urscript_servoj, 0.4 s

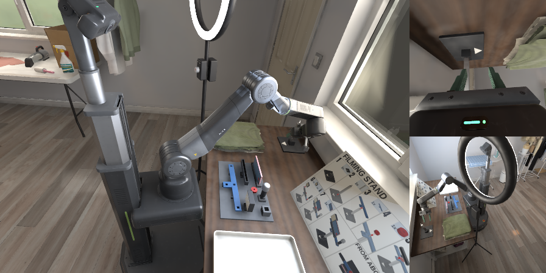R joints -6 54 53 47 64 -89, 738 171 122, 17 68 -71, -97 24 -1, 50. Torso joints 366. Base. Camera 32 -608 743, 19 79 -59, 98 -19 6
servoj([-0.0987, 0.9442, 0.9178, 0.8276, 1.1203, -1.5472])
rq_move(138)
set_torso([0.366])
set_base([0.000, 0.000, 0.0000])

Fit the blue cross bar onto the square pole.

servoj([-0.0450, 0.7828, 1.2292, 0.8331, 1.0712, -1.7001])
set_base([0.000, 0.000, 0.0003])
